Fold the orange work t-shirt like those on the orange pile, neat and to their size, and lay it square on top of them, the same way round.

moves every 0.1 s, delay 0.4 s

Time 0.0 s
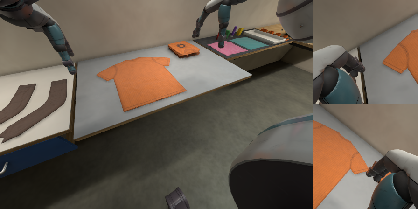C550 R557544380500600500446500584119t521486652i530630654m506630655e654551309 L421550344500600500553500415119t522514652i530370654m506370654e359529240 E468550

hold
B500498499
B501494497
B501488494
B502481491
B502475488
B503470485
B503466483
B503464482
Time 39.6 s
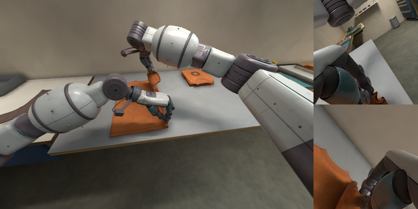C542 R491577415536593505484501599000t523553651i531570655m507566652e577543335 L511594331533594505407533487000t521446651i531435654m506433654e369579281 E492542

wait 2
R498500500499499499500 L499500500
R496501499499498499500
R491502499499497498500 L497501499500500499500
R487503498499496497500 L496501499501500498500
R482505498498494495500 L494502499501500497500
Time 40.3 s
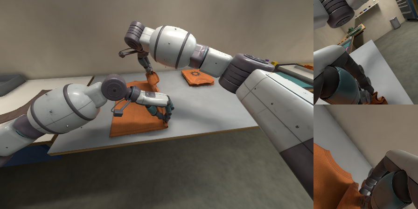C542 R489577415536593505482501598000t523553651i531570655m507566652e576543335 L511594331534594505407534487000t521446651i531435654m506433654e369579280 E492542

R480507497497492494500 L493502499500500497500
R478510497497491494500e481497502 L492503499500500497500
R479511497497492494500 L492503499501500497500
R479512497496492494500 L493503498501500497500
R481514497496492494500 L493503499500500497500
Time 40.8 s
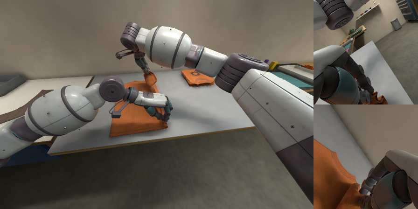C542 R484579414541591505476505597000t523553651i531570655m507566652e571543336 L509594331536593505408537487000t521446651i531435654m506433654e367581278 E492542

R483515498496491494500 L493505499500500497500
R485517498496491494500 L494505499500500497500
R487517498496492494500 L494506499501500497500
R488518498496492494500 L494506499501500497500
R491518499496492494500 L495506499500500496500
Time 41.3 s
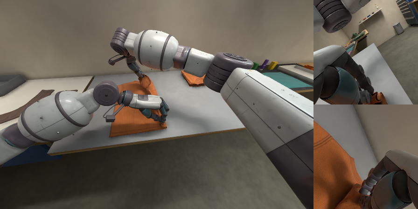C542 R473585413551586507462516591000t523553651i531570655m507566652e558543337 L505596330542591506410542488000t521446651i531435654m506433654e363584271 E492542

R493519499495492494500e486502499 L496507499500500496500e496504491
R495517499496494494500 L497507499e497503493
R497514500497495495500 L498505499500500498500e498504494
R498510500497496497500 L499504499
R499506500 L499502500500500499500
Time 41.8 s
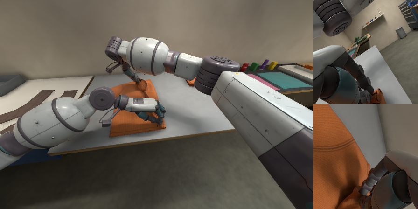C542 R467593412558581508452526584000t523553651i531570655m507566652e552545337 L503598330546588507412547488000t521446651i531435654m506433654e361587267 E492542

R500503500499499499500
hold
hold
hold
R501499500
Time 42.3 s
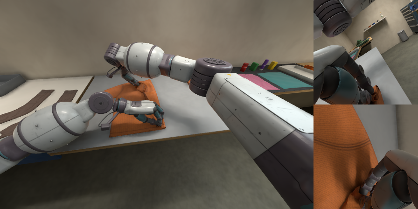C542 R466599412563577509447535578000t523553651i531570655m507566652e547546337 L502601329549587507414550488000t521446651i531435654m506433654e360588264 E492542

R502497501501501499500 L501499500
R503495502502501496500 L503497501
R503493503503502495500 L505496501501500499500
R505492504504502494500 L506496501
R506492504504503493500 L506496501500500499500
R507494505504502493500 L507497501500500499500
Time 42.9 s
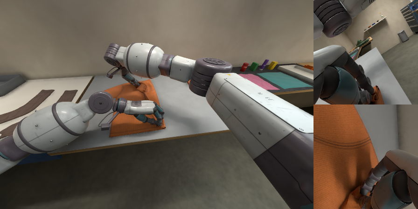C542 R467599412565576509448535578000t523553651i531570655m507566652e547546337 L502600329549587507414550488000t521446651i531435654m506433654e360588264 E492542

R508496506504502493500 L507498501
R510500507503503493500 L507500502500500499500
R509502507503503493500 L507501502500500499500
R508504507504502493500 L507503502500500499500
R506505505504502493500 L506502501
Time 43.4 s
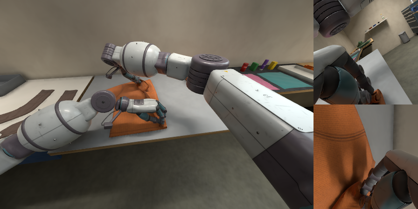C542 R470595415573567511455535582000t523553651i531570655m507566652e543543337 L505599330551586507415551488000t521446651i531435654m506433654e362589266 E492542

R504505504 L504502501500500499500
R502504502501501497500 L502501500
R502502501 L501501500
R500501500
hold
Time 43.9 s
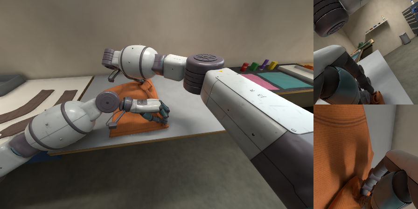C542 R474596418581557511464535586000t523553651i531570655m507566652e540542336 L509599331552585507416552488000t521446651i531435654m506433654e365591268 E492542

hold
R501497500501500501500
R503493500
R506487500502501502500e509490502
R509482501502502502500
R512478501503503503500
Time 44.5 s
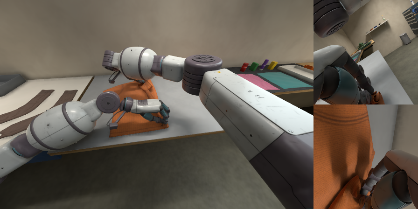C542 R475597418582556511465535587000t523553651i531570655m507566652e539543336 L509600331552585507416553488000t521446651i531435654m506433654e365591268 E492542

R515477501503503503500
R518478501503503503500
R519480501503503503500
R521482501503503503500
R522484501503503503500
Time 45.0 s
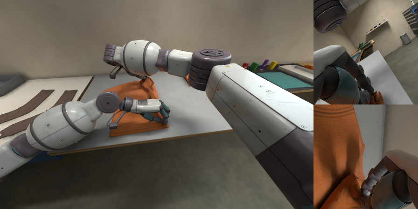C542 R479589418580559511466530589000t523553651i531570655m507566652e544539337 L509599331552585507416553488000t521446651i531435654m506433654e365591268 E492542

R522486502503503503500e522491500
R520489502503503503500
R515492501
R509496500501501501500
R504498500
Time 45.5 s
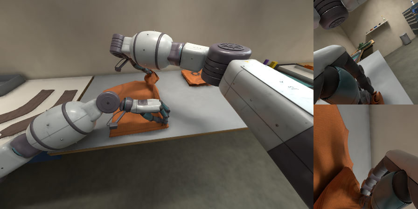C542 R490579419577563511469523592000t523553651i531570655m507566652e556535337 L509599331552585507416553488000t521446651i531435654m506433654e365591268 E492542

hold
hold
hold
R497501500500500499500
R492502500
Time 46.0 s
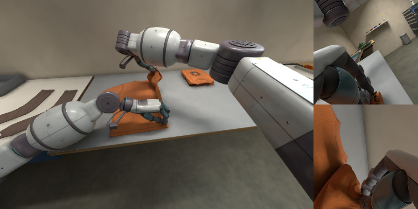C542 R495576419576564511470520593000t523553651i531570655m507566652e563533337 L509599331552585507416553488000t521446651i531435654m506433654e365591268 E492542

R485503499499499497500 L500500500500500501500
R480505498499499496500 L499499500500500502500
R477507497499498496500 L499498500500500502500
R478510497498498496500 L499499500500500502500
R479512498498498495500e474502499 L499499500500500502500
R479514498499498495500 L499499500499500502500
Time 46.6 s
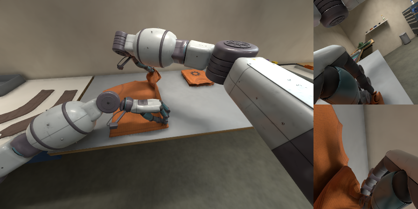C542 R491577419578562510470522593000t523553651i531570655m507566652e559533337 L509599331552585507415552488000t521446651i531435654m506433654e365591268 E492542

R481515498499498496500 L499498500499500502500
R484516498499498496500 L499498500500500502500
R488513499499499497500
R493509500499500498500 L499500499500500501500
R496503500t500509497i499490496m500502500 L499500499500500502500t502490495i498508496m500502498
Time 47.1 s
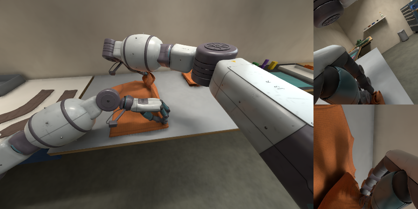C542 R479583418582556511469527591000t523553651i531570655m507566652e544535337 L508599331548587506413548488000t521446651i531435654m506433654e365588270 E492542

Rt499492501i499503499m499511502 L499500500499500503500t501507500i499493500m500492500e499491505
R495496498500499501500t499480503i499512500m499515502 L500499500499500506500t501518502i500488501m500487500
R490493497t499478503i499514500m499516502 L499499500499500508500t501522503i500482502m500485501
R487492496500500502500t499484501m500509500 L498499499499500509500t500515502i499488501
R487493496500500502500t500494500i500504500m500504500 L497500500499500509500m500496501
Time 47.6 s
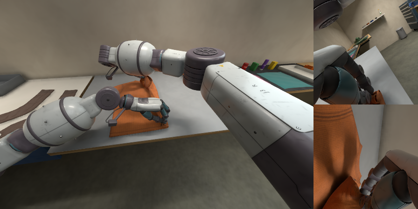C542 R476587417584553511470529591000t523553651i531571655m507568653e539538336 L508598330546589507412546488000t521446651i531435654m506433654e365587271 E492542

R489493497500500502500t500499500 L498500500498500510500t500501500
R490493497 L498499500498500510500
R490493497500500502500e491493499 L498499500499500509500
R490494497 L498500499499500509500
R492495497 L498499500499500507500
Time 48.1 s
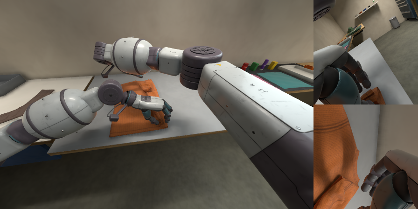C542 R470584416583555511468529590033t521531653i530584655m506584654e536537336 L506599330533594505406533487029t521466653i530418655m506417655e366580276 E492542

R495498498 L499499500499500505500
R498499500500500501500
hold
hold
hold
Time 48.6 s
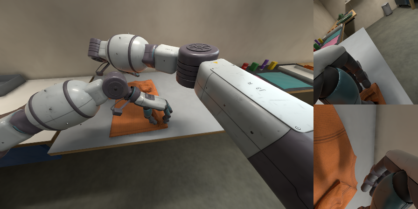C542 R466581414582557511468528590032t521531654i530584655m506585654e532535335 L505599330518598503403518487029t521466653i530418655m506418655e368574282 E492542

R502499500500500501500t500499500i500501500m500501500
R504499500499501502500t500495500i500505500m500505500
R508499500499501505500
R512499500499501508500
R517498500499501511500
R521499501499502513500
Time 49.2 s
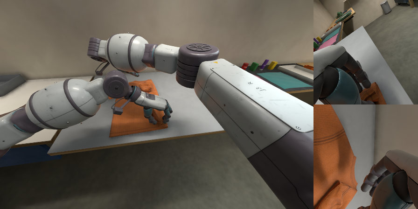C542 R466581414581558511467528590032t521531654i530584655m506585654e532535335 L505599330517599502402517487029t521466653i530418655m506418655e369573283 E492542

R524499501499503515500
R526500501499503516500
R527500500499503517500e549508500
R527502500498503517500
R527502500498503517500
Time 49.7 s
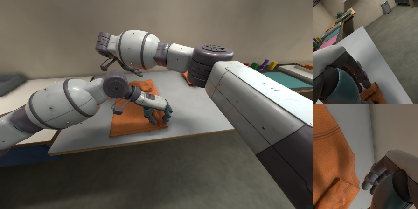C542 R472581414571570509465524591042t521526654i530589655m506589654e545536337 L505599330517598502402517487029t521466653i530418655m506418655e369573283 E492542

R526505500498503517500
R526507501499503517500 L499501500
R525509501499502517500 L497501500
R524512501499502517500e543520488 L494501499500500501500
R522514500498503517500e540520487 L491501499500500502500
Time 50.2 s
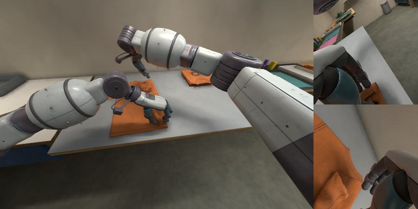C542 R484582414548588504464515592042t521526654i530589655m506589654e569542336 L505599330517598502402517487029t521466653i530418655m506418655e369573283 E492542

R519517500498503517500 L489501499500500502500
R516519500498503517500 L487501499499500502500
R511521500499502516500 L486501498499500503500
R507520500499502514500 L486501498
R503518499499502512500 L486501498500500503500
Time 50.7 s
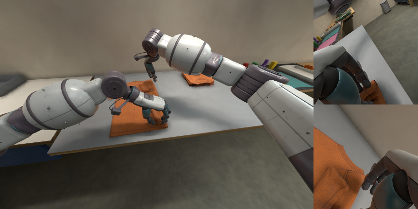C542 R495587414520598501465506594042t521526654i530589655m506589654e592552331 L502599330516599502402516487029t521466653i530418655m506418655e367573282 E492542

R500513500499502510500 L485501498500500503500e492492493
R499509500500501507500 L485500498499500503500e492491494
R499505500500500504500 L485499498499500502500
R498504499 L486500498499500502500
R495501499 L487500498500500503500
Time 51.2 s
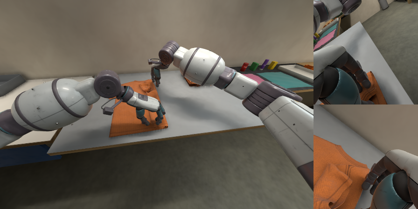C542 R499597413493600498469499595042t521526654i530589655m506589654e604564324 L495599329512599502402512486029t521466653i530418655m506418655e363571278 E492542

R491500498500499498500 L488500499
R488500496500498497500 L489500499500500502500
R483499495501498496500e487494507 L492500499
R480500494501497495500e485493508 L495499499499500501500t500501500i500499500m500499500
R477499493501497494500 L496498500t500505500i500495500m500495500
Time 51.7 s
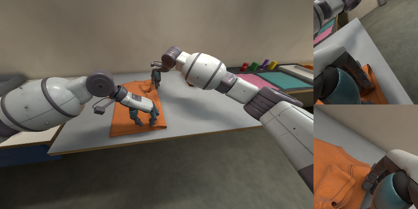C542 R498600413486599498469498595042t521526654i530589655m506589654e606567322 L488599328507600501401508486029t521466653i530418655m506418655e360568275 E492542

R476499491500496494500 L494497500500498501500t500507500i500493500m500493500
R476498491501496494500 L488493501500496501500
R475498491501497494500 L483488502500495501500
R475497491501497494500 L478484504500493501500
R476496491500496494500e478490509 L476483505500492501500
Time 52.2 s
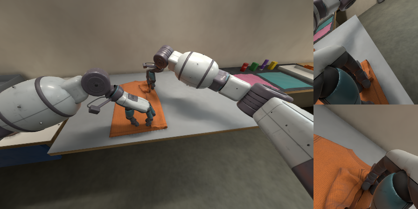C542 R490600411494600499465499594042t521526654i530589655m506589654e598565326 L484599328505600501401505486031t521468653i530417655m506416655e358567273 E492542

R476497491500496494500e479490508 L475482507499492501500
R477497490501497494500e478491507 L476482508499492501500e489485488
R476497490501497494500e477493506 L476481509500492501500e489484488
R476497490501496494500e477493506 L476481508500492501500
R477497490500496495500e479493505 L477482508500492501500
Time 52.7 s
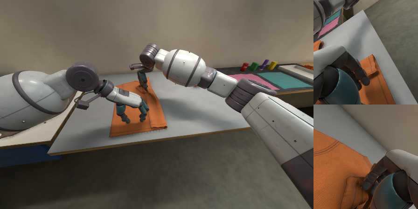C542 R478599406505600500459502591042t521526654i530589655m506589654e587562330 L475593329503600501403504476042t521473653i530411655m506411655e353563267 E492542

R479497491500497495500 L477482509500492501500
R483498493501498496500 L480483509499493501500
R486499494501498496500 L482486508499494501500
R491498496 L487490506500496501500
R494499498500499499500 L492494504500497501500
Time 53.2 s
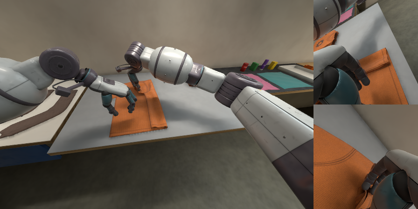C542 R466597401515599502454506588042t521526654i530589655m506589654e576558334 L462584333502600501407502462042t521473653i530411655m506411655e347556261 E492542

R497499499 L497497501
R499500500
hold
hold
R501499501t500501500i500499500m500499500 L503501500t500499500i500501500m500501500
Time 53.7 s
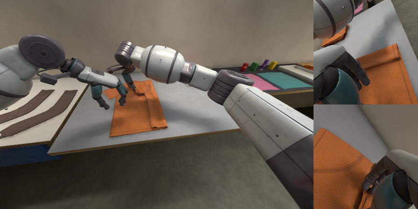C542 R460596399520598503452508587042t521526654i530589655m506589654e569556335 L454577337501600500411500454042t521473653i530411655m506411655e345552258 E492542

R503498502500501500500 L506501500500501501500
R505495505500503501500 L511502500500503501500
R508494507500504502500 L517503500500504501500
R511493510500505503500 L523505500500505501500
R515494513500506504500 L527505500499505502500
R517495515500507504500 L529507501499506502500e516501525
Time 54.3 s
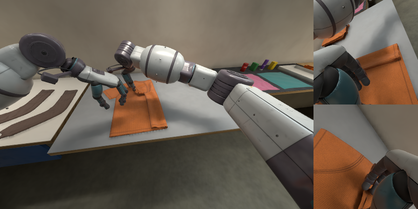C542 R460596399520598503452508587041t521527654i530589655m506589654e569556335 L455577337500600500411500454041t521473653i530412655m506411655e346552259 E492542

R517496514500507504500 L529508501499506502500
R516498514501507504500e513499498 L529510500500506501500
R517500514501507504500 L528511499500507501500
R518503514501507504500 L528514499500507502500
R517505514500507504500 L527515500499506502500
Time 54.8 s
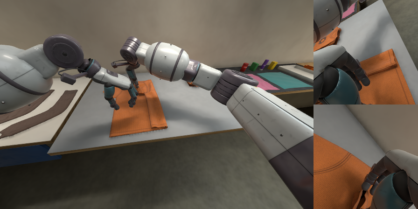C542 R466593404515599501460505591040t521527654i530588655m506589654e573556335 L466580337497600499408497462041t521472653i530412655m506411655e352554270 E492542

R517509513500507503500 L525518500499506502500
R515510512500507503500 L522521500499506501500e517507516
R513513510501507504500 L518524500500506501500
R511515508501507504500 L514524500500506501500
R508516505500506503500 L509523499500506502500
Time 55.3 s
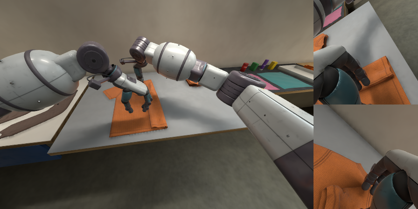C542 R474593411508600500472502596040t521527654i530588655m506589654e579557333 L481586337494600499404493473041t521472653i530412655m506411655e362557281 E492542

R504514503500504502500 L505519500500505501500
R501509501501503502500 L502513500
R500506500 L500508500500501500500
L500503500
hold
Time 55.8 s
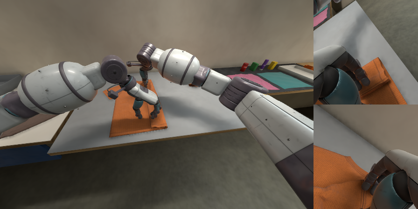C542 R480600416502600499483501599040t521527654i530588655m506589654e582563332 L489598336490600498402490484041t521472653i530412655m506411655e369562287 E492542

hold
hold
R500501500
R500502500
hold
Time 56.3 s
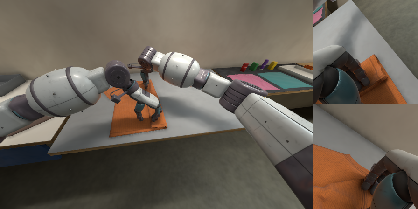C542 R481603417500600500486500599040t521527654i530588655m506589654e583565331 L490601337490599499401490486040t521472653i530412655m506412655e370564288 E492542

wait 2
R501501500
R502501500t500501499 L501501500
R504501501e504497500 L503501501
R507500502 L505501501
R509500502 L506500501i501499500
R509501502 L507500501i501499499
R509501502 L507500501m500500499
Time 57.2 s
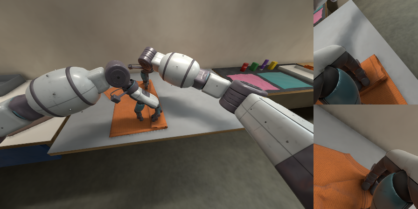C542 R481603417500600500486500599040t521528653i530588655m506588654e583565331 L490601337490599499401490486040t521472653i530412655m506412655e370564288 E492542

R509501502t500499501 L507500501
R509501501 L507500501
R508501501 L506501501i499500501
R508501502 L506501501m500500501
R507501502t499500500 L505500501
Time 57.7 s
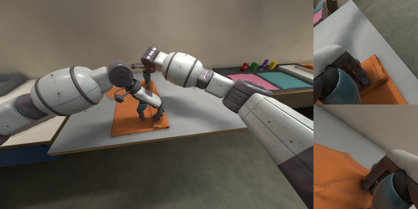C542 R485603417500600500486500599039t522528653i530588655m506588654e586564330 L493601337490599499401490486040t521472653i530412654m506412655e372564290 E492542

R506501502 L504500501
R504501501 L503500500m500499500e502496502
hold
hold
R500501500
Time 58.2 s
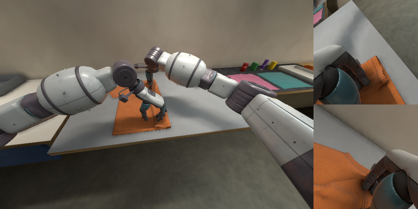C542 R489603418500600500486500599040t522527654i530588655m506588654e589565329 L496601337490599499401490486040t521472653i530412655m506412654e375565292 E492542

hold
Lt500502500i500498500m500498500
L500499500i500497500
Rt499500499 L499497501
L498494501500498500500
L497491501500496500500
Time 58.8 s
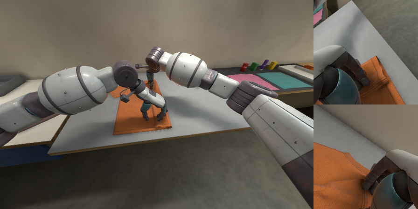C542 R490603418500600500486500599040t522528654i530588655m506588654e590565329 L497602337490599499401490486041t521472653i530412655m506411654e375564292 E492542

Rt499500500m501500501 L494487501500494500500
L491485503500493500500i500501500
L487483504501491500500
L484482506501488500500
L480481508501486500500
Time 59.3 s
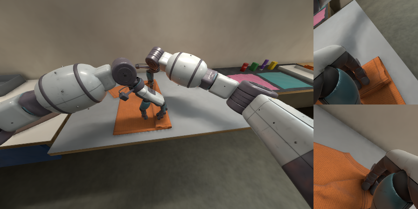C542 R490603418500600500486500599040t521528653i530588655m506588654e590565329 L496599338490599498402490483045t521474653i530409655m506410654e374563292 E492542

Rm499500500 L477481510501485500500
Rt500500501 L473481513501483499500e483484486
L470482514501482499500e482485484
Rm500500499 L468483516501481500500
Rt501500500 L468485517501480500500
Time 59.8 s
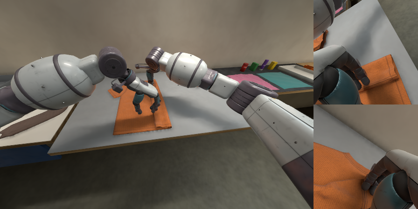C542 R490603418500600500486500599040t521528653i530588655m507588655e590565329 L488590341491600498407490463044t521474653i530410655m506410654e369558288 E492542

L468487519501480500500
Rm500501500 L468488519501480500500
L468489520501481500500
L468491521501481500500
Ri500500501 L468492522502480500500e492492491
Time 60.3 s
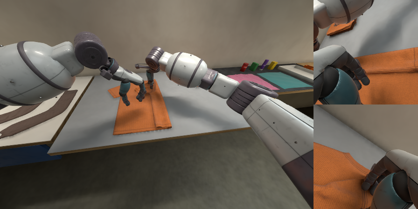C542 R490603418500600500486500599039t521528654i530588655m506588654e590565329 L472581349493600496425492434044t521474653i530410655m506410654e360552280 E492542

L469493523502480500500e494492493
L470495523502481500500e496494495
L470497525501481500500e497496497
Ri500500499 L470498526501480500500
Rt501499499 L471499527501480500500
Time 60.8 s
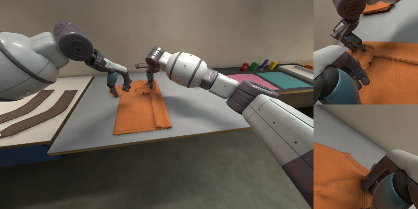C542 R490603418500600500486500599040t521528653i530588655m506589654e590564329 L456575359495600496453494412044t521474653i530410655m506410654e355548275 E492542

L473501527502480500500
L474503528502481501500
L475505529502481501500
Rt500501500i500498500 L476507530501481500500e508499510
Rt500506500i500496500m500498500 L479511531501480500500e510500512
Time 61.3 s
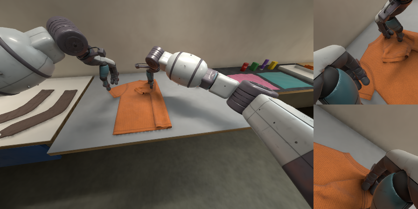C542 R490603418500600500486500599040t522528653i530588655m506589654e590564329 L440574373497600496486496401044t521474653i530410655m506410654e354546274 E492542

Rt500510499i500493499m500497500 L480513531502480501500e512503514
Rt500509499 L484517531502481501500e515507517
Rt500505499m500497499 L486520531502481500500e516506518
Rt500501500m500498500 L490522528501482500500
Rt500498501i500500501 L493523524501484501500
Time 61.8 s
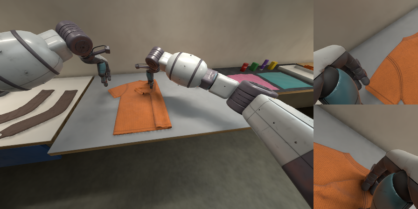C542 R490603418500600500486500599036t522530653i530586654m506588654e590565329 L428578388499600497521497402044t521474653i530410655m506410654e358547278 E492542

Rt499497501i500501501 L497523519501486501500
L498524514501487501500
Rm500499500 L499523510501489500500
L500520506501492500500
Rt500499500 L501515504501494500500
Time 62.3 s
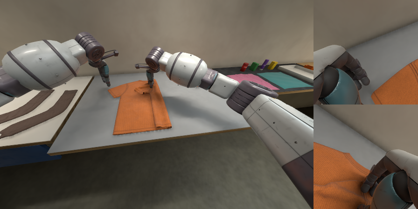C542 R490603418500600500486500599027t522535652i530582654m506584654e590565329 L422588402500600498550499414044t521474653i530410655m506410654e366550287 E492542

L501512502501495501500
Rt500498500 L501509501e502501502
L500506500500499500500
hold
hold
